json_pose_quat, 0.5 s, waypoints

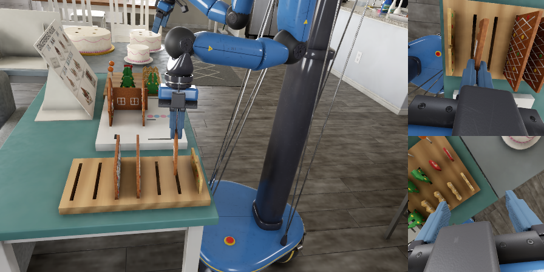R 414 -449 253, 28 -20 -94, -32 -94 10, 94. L 346 341 150, 0 17 -98, 100 0 0, 7. Base. Camera 378 1033 549, -13 -86 -50, -99 10 9
{"right": {"position": [0.414, -0.449, 0.253], "rotation": [0.077, 0.973, -0.152, 0.154], "gripper": 0.094}, "left": {"position": [0.346, 0.341, 0.150], "rotation": [0.061, -0.705, -0.704, -0.062], "gripper": 0.007}, "base": [0.000, 0.000, 0.000]}

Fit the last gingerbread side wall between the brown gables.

{"left": {"position": [0.403, 0.236, 0.210], "rotation": [0.044, -0.876, -0.473, -0.080], "gripper": 0.008}}
